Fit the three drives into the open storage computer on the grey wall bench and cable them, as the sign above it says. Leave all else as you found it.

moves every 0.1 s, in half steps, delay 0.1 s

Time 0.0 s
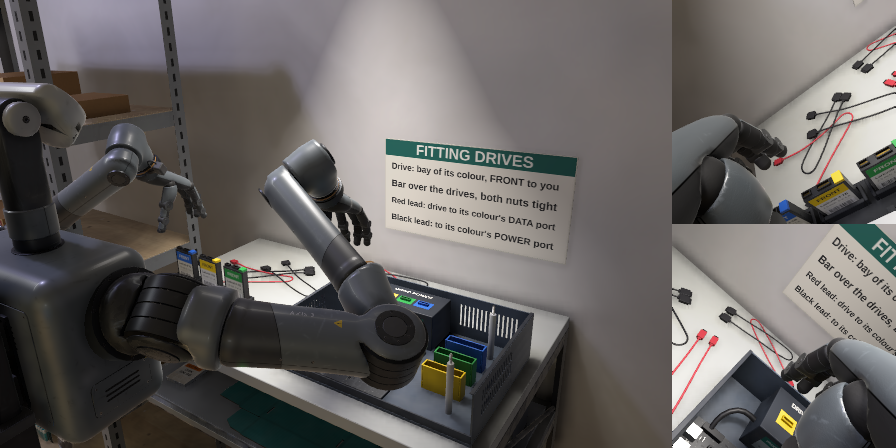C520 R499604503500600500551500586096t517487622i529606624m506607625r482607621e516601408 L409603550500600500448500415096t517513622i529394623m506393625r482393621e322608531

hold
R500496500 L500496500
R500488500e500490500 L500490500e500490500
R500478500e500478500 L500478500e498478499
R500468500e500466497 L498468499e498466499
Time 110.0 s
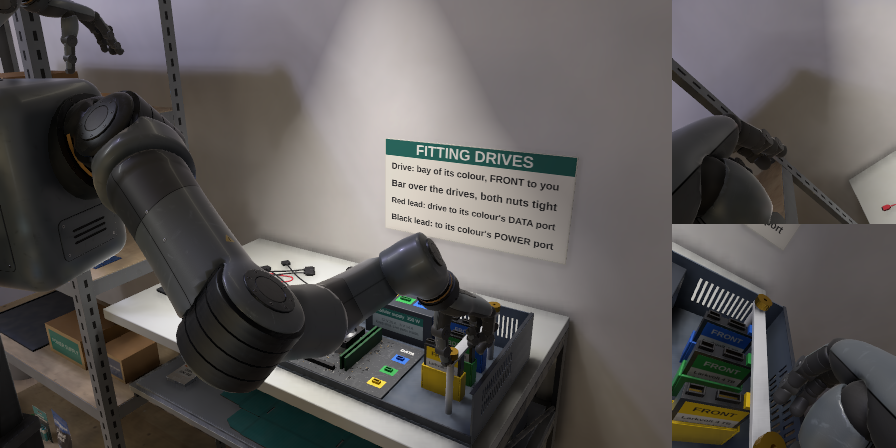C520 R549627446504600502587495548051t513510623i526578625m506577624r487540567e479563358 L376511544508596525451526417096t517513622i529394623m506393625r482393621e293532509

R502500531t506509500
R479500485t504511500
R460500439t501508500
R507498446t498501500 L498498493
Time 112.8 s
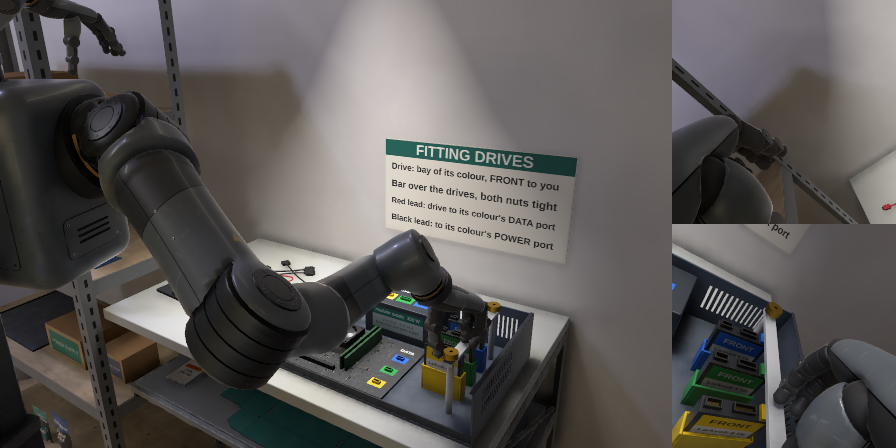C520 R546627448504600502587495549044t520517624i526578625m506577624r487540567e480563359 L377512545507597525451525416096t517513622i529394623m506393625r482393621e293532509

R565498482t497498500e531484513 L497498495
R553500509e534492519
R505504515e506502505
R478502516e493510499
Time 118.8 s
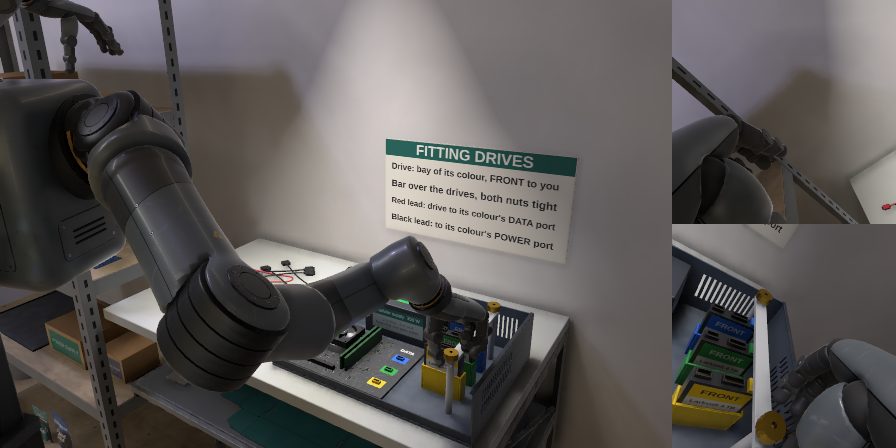C520 R548626442505600503587494548043t519518623i526578625m506577624r487540567e476560355 L376511544508596525451526416096t517513622i529394623m506393625r482393621e293532509

R506504518
R478502516
R473496516
R479496524t505501500 L491498498
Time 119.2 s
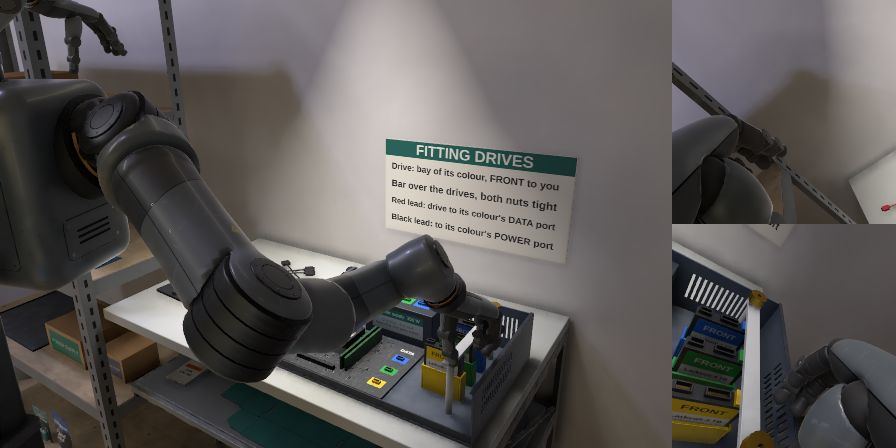C520 R551627444504600502587495548046t513515623i526578625m506577624r487540567e480560357 L377512544508597525451525416096t517513622i529394623m506393625r482393621e293532509

R488498532t506502500
R499498538t507504500
R502498534t507508501
R478500489t505512500
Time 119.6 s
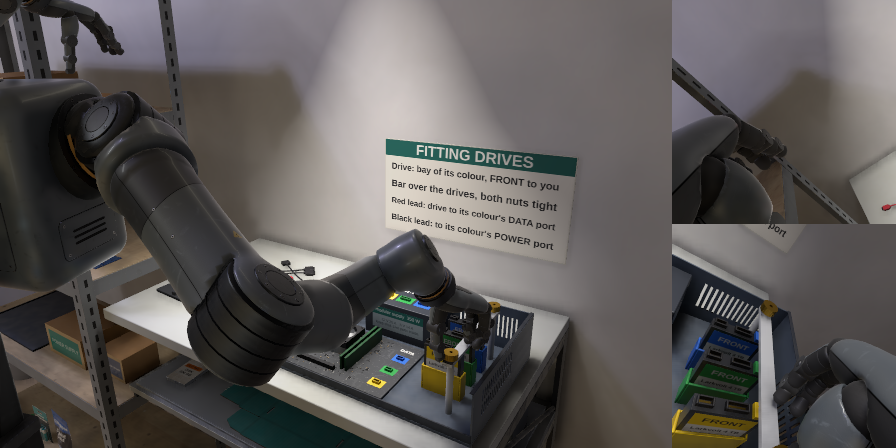C520 R549626450504600503587495548051t518510623i526578625m506577624r487540567e481562359 L376512544508597525451526416096t517513622i529394623m506393625r482393621e293532509

R457502439t502508500
R507498446t498501500e481476473 L497498495
R567496481t497498500e534480513 L498498493
R553500509t497497500e533494520
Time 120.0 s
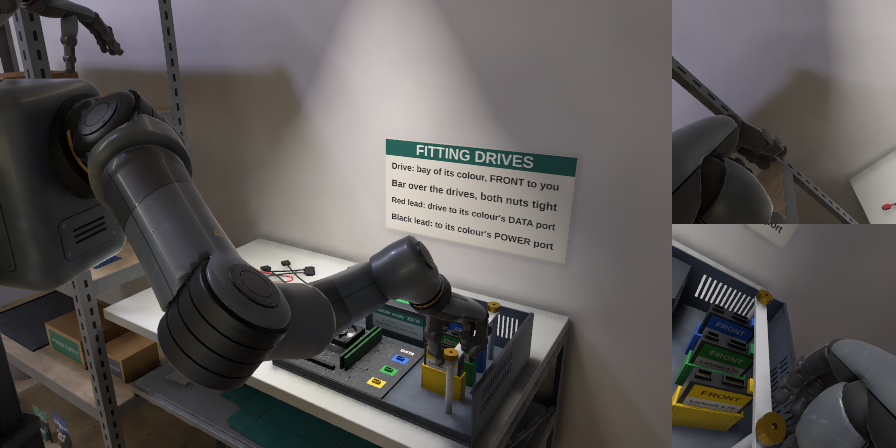C520 R548626442505600503587495548042t519519624i526578625m506577624r487540567e477560355 L376511544508596525451526416096t517513622i529394623m506393625r482393621e293532509

R504504517e506502505
R477502517
R473496516
R478496523 L491498498
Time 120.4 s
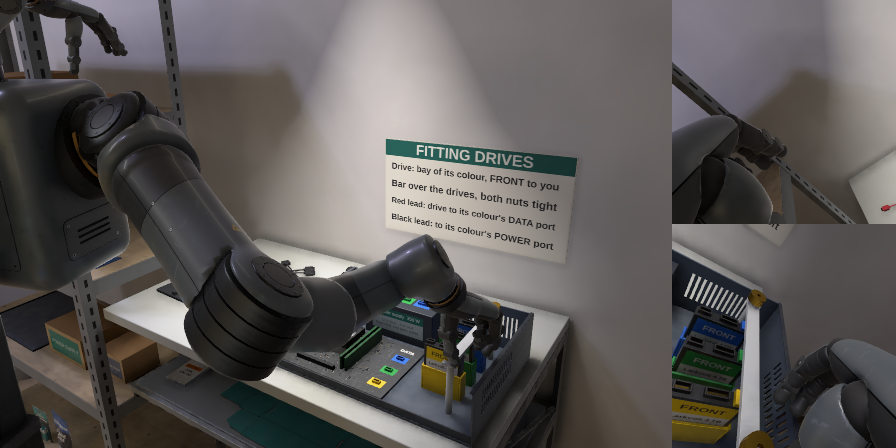C520 R551627444504600502587495548044t512517623i526578625m506577624r487540567e480559357 L378512544508597525451525416096t517513622i529394623m506393625r482393621e293532509

R484498534t507499501 L493500502
R497500540t507502500
R502498534t508506500
R479500485t504509500
